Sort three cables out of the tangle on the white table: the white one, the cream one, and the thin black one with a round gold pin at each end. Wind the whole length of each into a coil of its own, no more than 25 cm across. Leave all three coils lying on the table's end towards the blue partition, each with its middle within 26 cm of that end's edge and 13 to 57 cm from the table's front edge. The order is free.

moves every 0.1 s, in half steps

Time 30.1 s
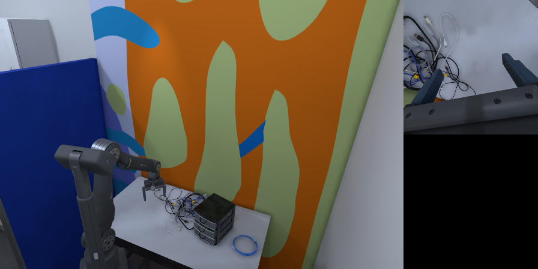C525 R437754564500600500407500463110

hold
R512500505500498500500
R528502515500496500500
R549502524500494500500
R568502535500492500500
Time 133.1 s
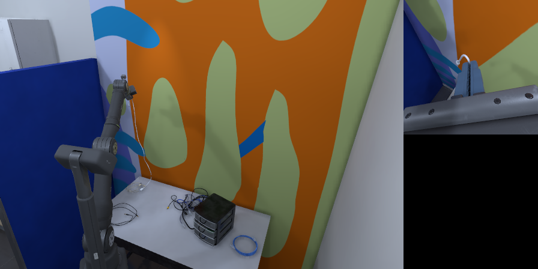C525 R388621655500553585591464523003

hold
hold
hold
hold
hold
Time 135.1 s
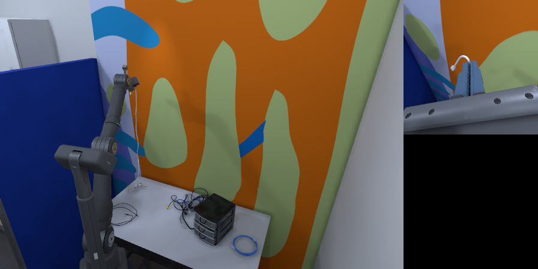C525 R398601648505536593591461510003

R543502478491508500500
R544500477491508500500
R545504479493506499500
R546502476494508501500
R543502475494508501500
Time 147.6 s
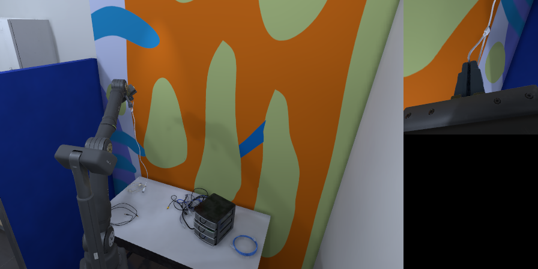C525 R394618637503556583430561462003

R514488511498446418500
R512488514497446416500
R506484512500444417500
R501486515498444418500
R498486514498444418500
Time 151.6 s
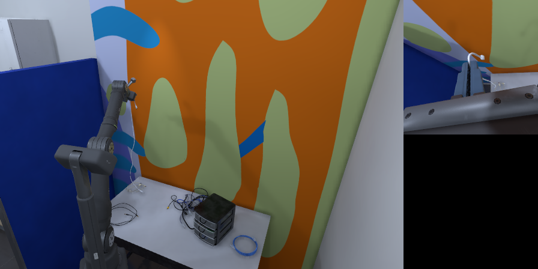C525 R391622644501556583596522484003

hold
hold
hold
hold
hold
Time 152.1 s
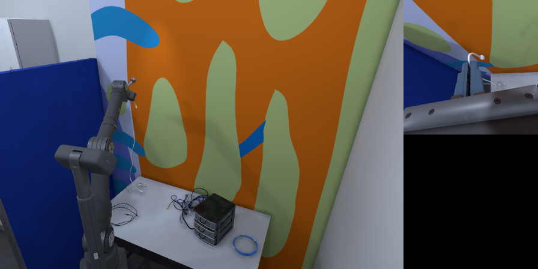C525 R391622644501556583596522484003

hold
hold
hold
hold
hold
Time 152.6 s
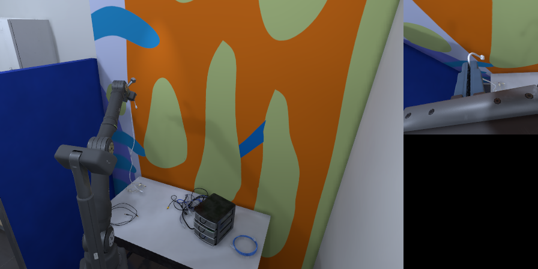C525 R391622644501556583596522484003

R503488501497500499500
R508474503495500498500
R513462504502502499500
R518452504512502501500
R523446501516504501500
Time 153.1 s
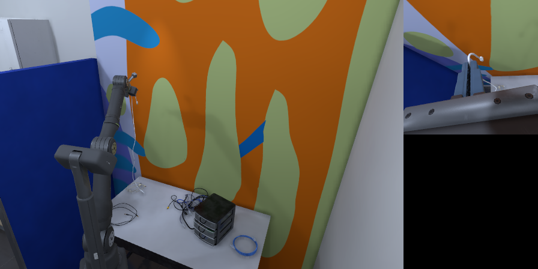C525 R394613645502553585596522483003

R528450501513504500500
R539464493509506500500
R553484488504510500500
R557500484500510500500
R557512484496510500500
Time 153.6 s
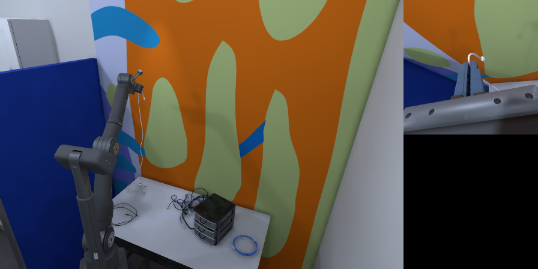C525 R405607643508549587595523478003

R559518483491510500500
R555522485488510499500
R553526486488510502500
R552526482486510503500
R553532484486508503500
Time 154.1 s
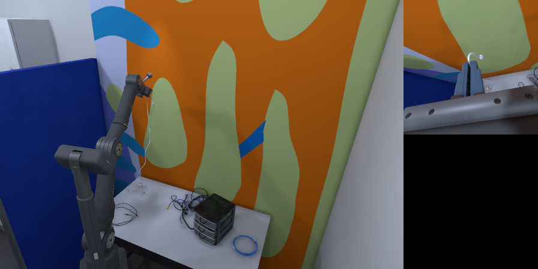C525 R421614638515558580592521467003

R548534484486508503500
R539532484486508503500
R532530488488506502500
R524522490489504501500
R519516493492504502500
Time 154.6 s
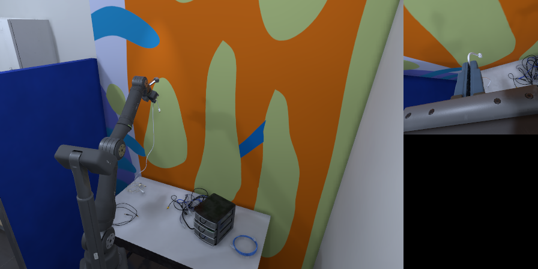C525 R430621634518567572589519460003

hold
hold
hold
R500502500
hold
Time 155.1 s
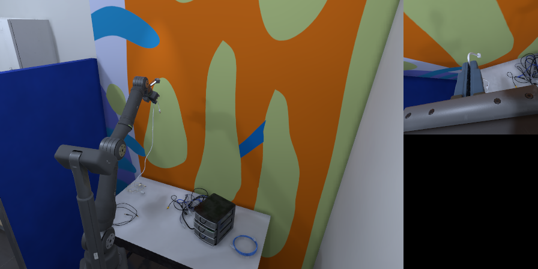C525 R431622634518568571589519459003

hold
hold
hold
hold
hold
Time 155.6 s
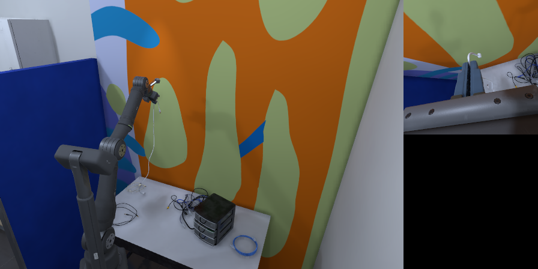C525 R431622634518568571589519459003

hold
hold
hold
hold
hold
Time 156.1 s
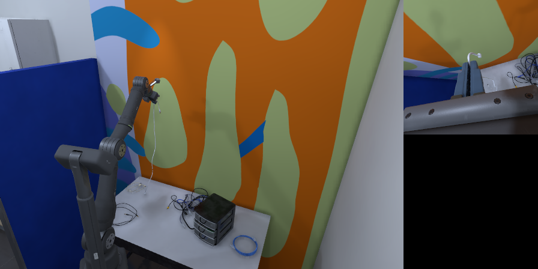C525 R431622634518568571589519459003

hold
hold
hold
hold
hold
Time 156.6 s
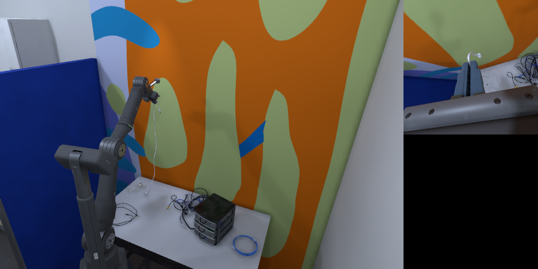C525 R431622634518568571589519459003

hold
hold
hold
hold
hold
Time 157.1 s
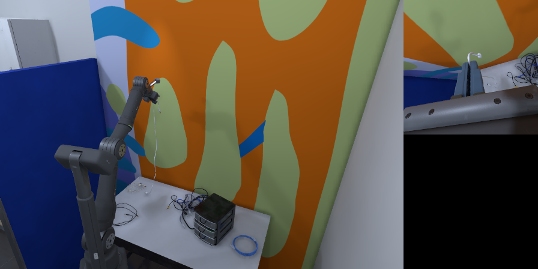C525 R431622634518568571589519459003

hold
hold
hold
hold
hold
